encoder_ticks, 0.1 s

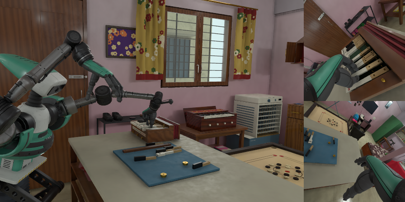R joints 142 56 -75 98 -88 105 -138, 482 -241 358, 0 0 -100, 100 0 0, 96, tips 15 -12 123, 21 106 124, 4 106 125, -13 107 122, -28 104 102. L joints 128 28 -133 42 96 -109 118, 619 433 101, -6 0 -100, 48 -88 -2, 9, tips 15 -34 124, 24 -58 125, 6 -59 125, -10 -42 59, -21 -40 54. Torso joints 146. Base. Camera 694 -1095 466, -4 99 -13, 100 5 2
3665,2684,1197,3162,1051,3246,482,96,15,-12,123,21,106,124,4,106,125,-13,107,122,-28,104,102,3505,2364,530,2523,3136,812,3394,9,15,-34,124,24,-58,125,6,-59,125,-10,-42,59,-21,-40,54,146,0,0,2048

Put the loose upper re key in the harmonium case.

3665,2683,1197,3161,1051,3246,482,96,15,-12,123,21,106,124,4,106,125,-13,107,122,-28,104,102,3503,2365,530,2523,3137,813,3394,0,16,-42,122,23,-56,125,6,-56,123,-10,-42,59,-21,-40,54,146,0,0,2048
